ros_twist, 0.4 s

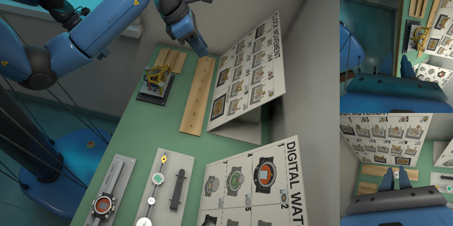R 619 -18 1133, 62 -3 -79, -4 -100 0, 18. L 297 136 988, 58 -21 -79, 71 -35 61, 27. Base. Camera 478 -520 1520, 8 58 -81, 100 -6 5

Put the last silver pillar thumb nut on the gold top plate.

right_twist: {linear: {x: -0.107, y: 0.218, z: -0.047}, angular: {x: 0.00, y: -0.02, z: 0.38}}
right_gripper: {position: 0.000}
left_twist: {linear: {x: 0.000, y: 0.000, z: 0.000}, angular: {x: 0.00, y: 0.00, z: 0.00}}
left_gripper: {position: 0.027}
cmd_vel: {linear: {x: 0.000, y: 0.000}, angular: {z: 0.000}}
